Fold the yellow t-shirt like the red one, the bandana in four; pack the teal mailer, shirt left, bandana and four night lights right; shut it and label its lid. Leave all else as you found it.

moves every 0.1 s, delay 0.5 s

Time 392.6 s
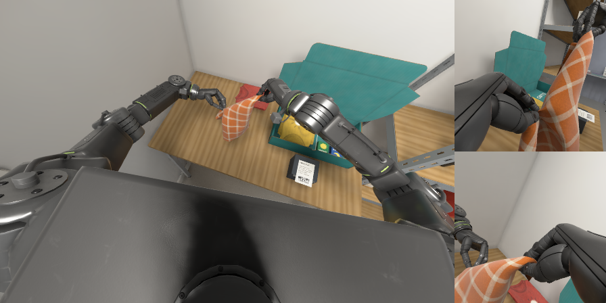C565 R527595344459583537485453587000t511537604i519541605m505542606r490538602l477540592e607592263 L495628360560552439421527445000t512462602i517453605m503455605r489459602l477457592e426590309

R500526498e500526501 L499526498e502526501
R500525498e500526501 L499525498e502526501
R500523498e500525502 L499523499e501525502
R500517499e501522504 L500517499e498522501
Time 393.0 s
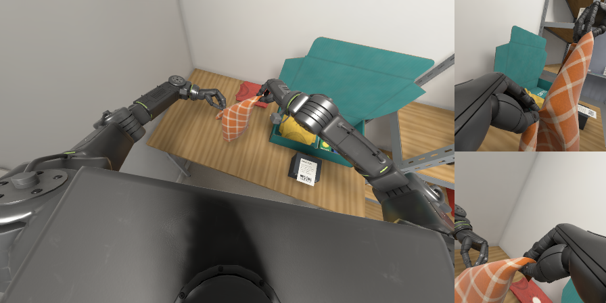C565 R527596344459583537485453587000t511537604i519541605m505542606r490538602l477540592e607592263 L495629360560552439421527445000t512462602i517453605m503455605r489459602l477457592e427590309

Re501513504 L500509499
hold
R500499498
hold
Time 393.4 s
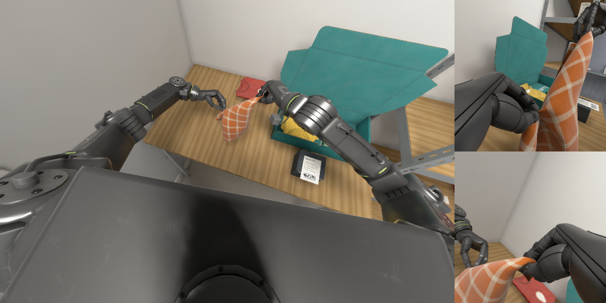C565 R527597344459583537485453587000t511537604i519541605m505542606r490538602l477540592e607593263 L495630360560552439421527445000t512462602i517453605m503455605r489459602l477457592e427591309

hold
hold
hold
hold
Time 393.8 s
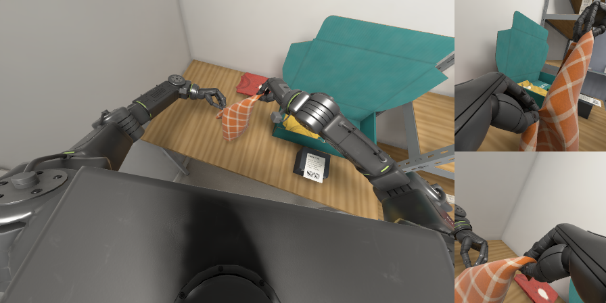C565 R527595344458583537485453587000t511537604i519541605m505542606r490538602l477540592e607592263 L495628360560552439421527445000t512462602i517453605m503455605r489459602l477457592e426590309

R500497499 L502499497499500500500
R499493498 L505499495498499499500
R498487498 L510500492496498499500
R498483498 L515501490495497499500
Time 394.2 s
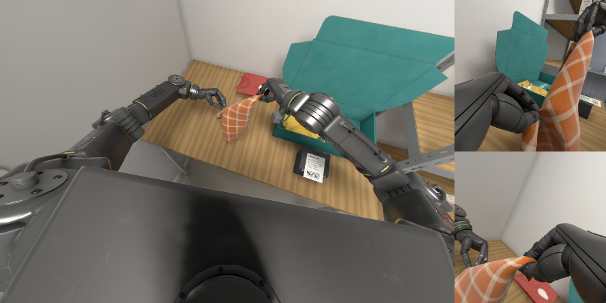C565 R527595344458583537485453587000t511537604i519541605m505542606r490538602l477540592e607592264 L495628360560552439421527445000t512462602i517453605m503455605r489459602l477457592e426590309

R498480498 L518500489494496499500
R498478498 L518500488494496498500
R497478498 L518500488493496498500
R497478498 L517500488494496498500
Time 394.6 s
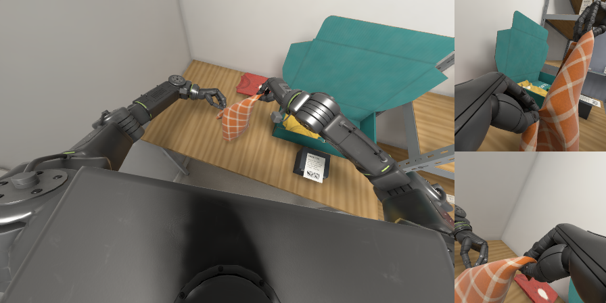C565 R527594344459583537485453587000t511537604i519541605m505542606r490538602l477540592e607592264 L496628359560551439421526444000t512462602i517453605m503455605r489459602l477457592e426590309

R498482498 L515500490495497499500
R499486499 L511501493496498499500t502486494m500504498r500499500
R500492499 L506500496t502494497i500504498m500499499r500494501l499495501
R500495499 L503500497t501511501i500491500m500489500r499483501l499484501
